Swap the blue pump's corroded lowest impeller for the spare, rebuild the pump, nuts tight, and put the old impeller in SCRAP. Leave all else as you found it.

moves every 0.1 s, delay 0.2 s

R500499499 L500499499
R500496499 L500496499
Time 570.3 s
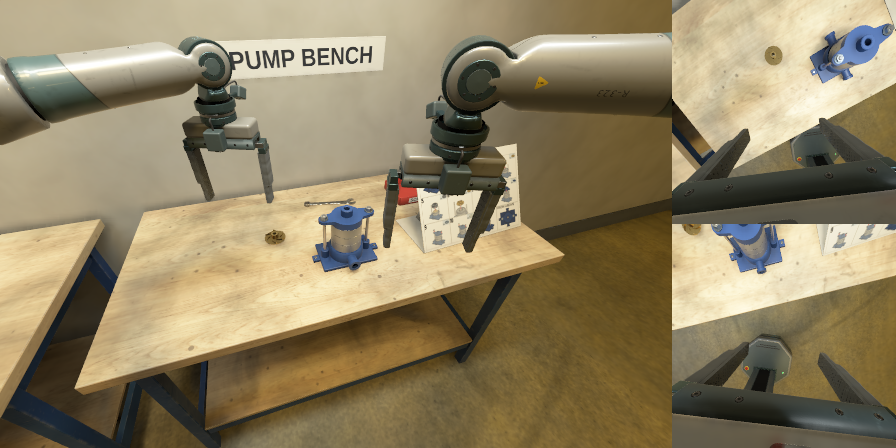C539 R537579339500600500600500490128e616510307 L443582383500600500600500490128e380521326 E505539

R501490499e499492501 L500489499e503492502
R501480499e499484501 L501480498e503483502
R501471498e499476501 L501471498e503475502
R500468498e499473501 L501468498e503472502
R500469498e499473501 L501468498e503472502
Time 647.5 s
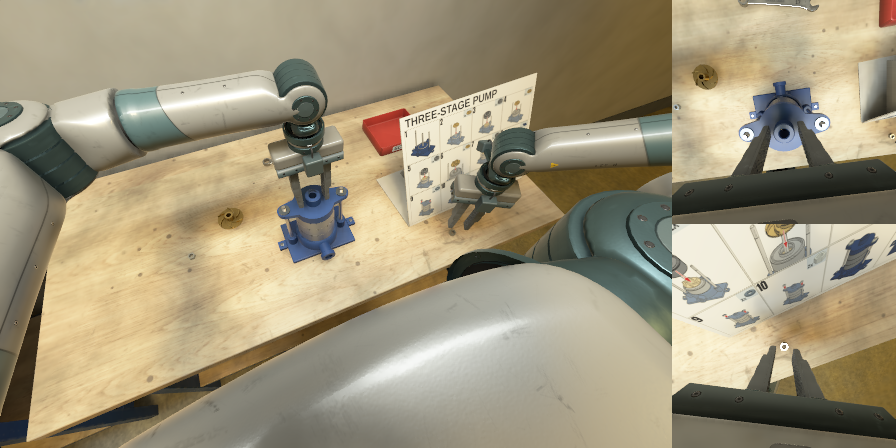C560 R579656344500600500597500476030e644547310 L483626345500600500593500537050e404556313 E472560

R500474498500559500500
R500479498500549500500e504503489
R500483498500538500500e503503492
R499490498500523500500
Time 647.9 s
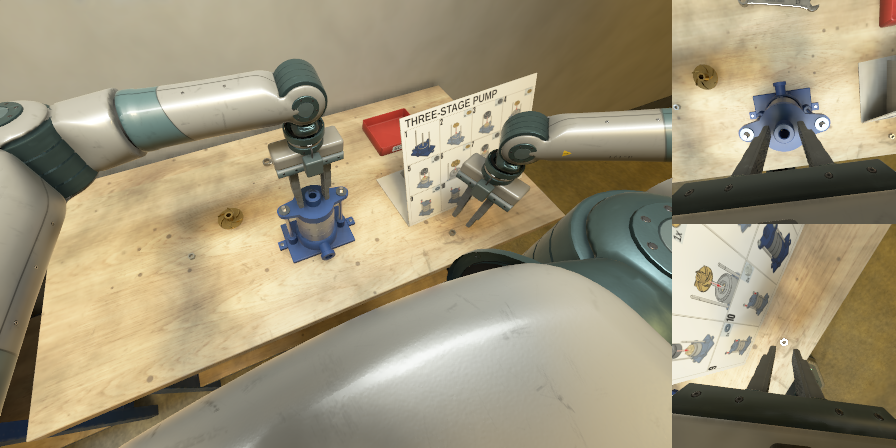C560 R579647345500600500560500420030e646546306 L483626345500600500593500537050e404556313 E472560

hold
R500498499500504500500
hold
hold
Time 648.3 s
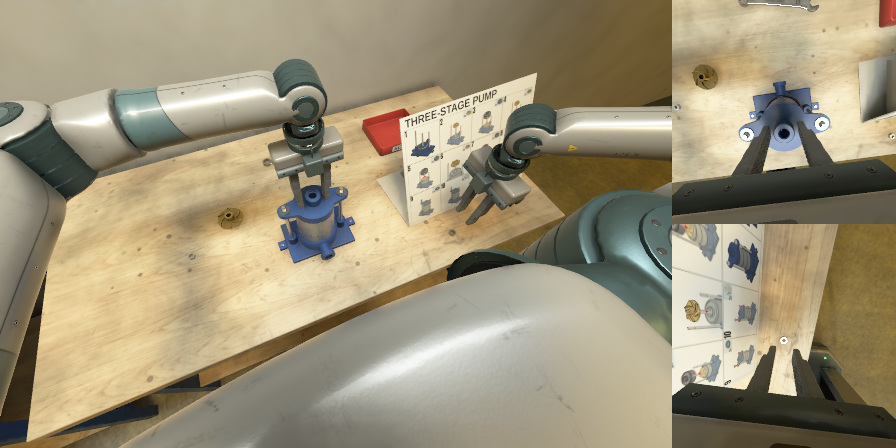C560 R579644344500600500537500407030e647547303 L483626345500600500593500537050e404556313 E472560

hold
R499498499500500500540 L499499498500500500460
R499498499500500500540 L499499498500500500460
R499499499500500500540 L499499499501500500460
R499499498501500500540 L499499499501500500490
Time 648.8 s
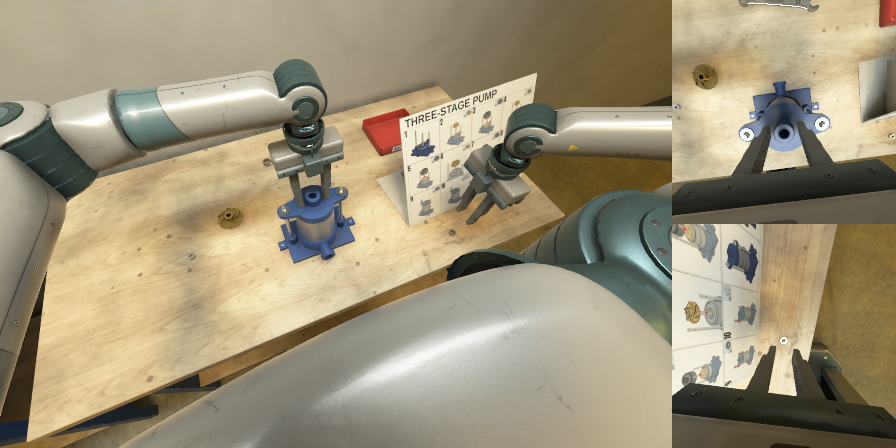C560 R579644344500600500537500407039e647547303 L483626345500600500593500537048e404556313 E472560

R499499498501500500533 L499499499501500500490
L499499499500500500490
R500492499500500500500 L499495499
R499479499 L499487499
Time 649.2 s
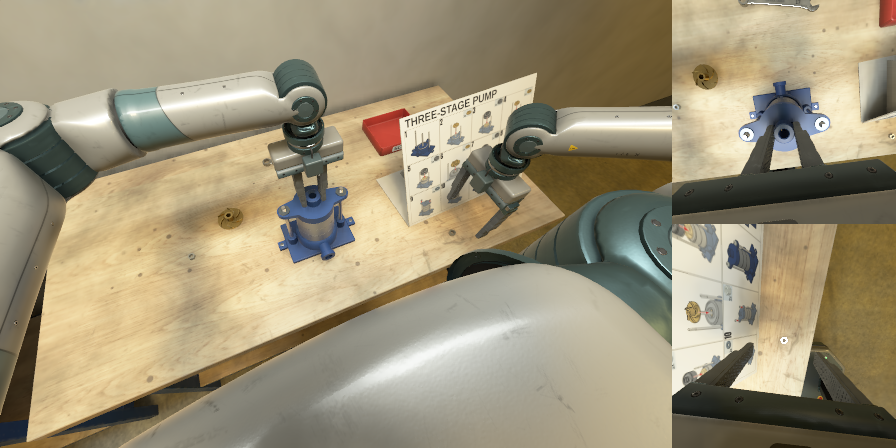C560 R578644344500600500537500407112e647547303 L483626345500600500593500537034e404556313 E472560

R492462501 L499475498
R479447503500500501500 L500460498
R461444507499500503500 L497451494
R443452513498500504500 L493446488501500500500
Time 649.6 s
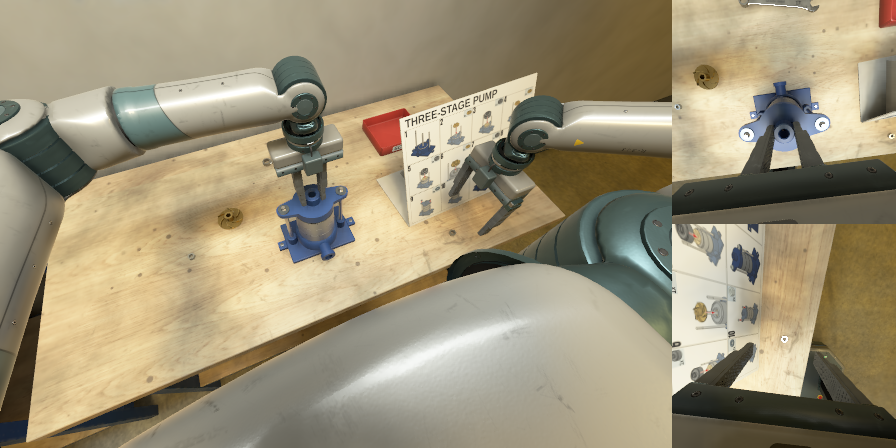C560 R578639344500600500537500407112e648547301 L483624345500600499593500537035e404555312 E472560

R429464517497500505500 L484457477e481473494
R420472519497500506500 L475475466
R416476516497500506500 L465494455
R414477510498499507500 L459507447
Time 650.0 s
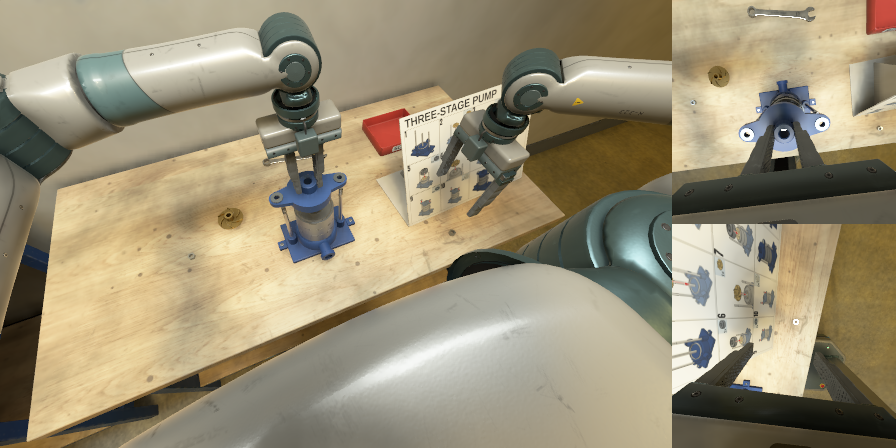C560 R563624349496600499537500407112e642546315 L481610343500600500593500537035e401547313 E472560

R413477504498499507500e442484566 L453513445
R413478498498500507500e440482561 L448516447
R415478492498500507500 L443516453
R415479487498500506500 L437516461
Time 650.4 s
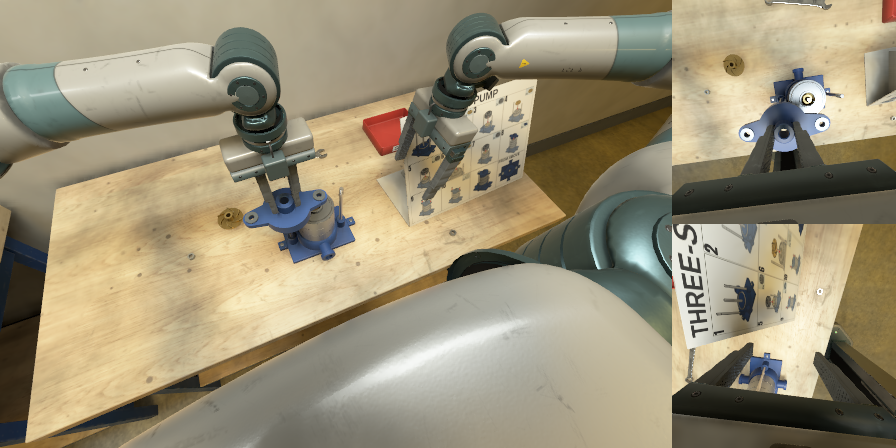C560 R537616354489599496537500407112e626542338 L470610328500600501593499537035e387547305 E472560

R416480482498500507500 L434518469
R418481479497500506500e431487541 L432521476
R426493479498500506500 L436528481
R437512481 L445539485e462523450
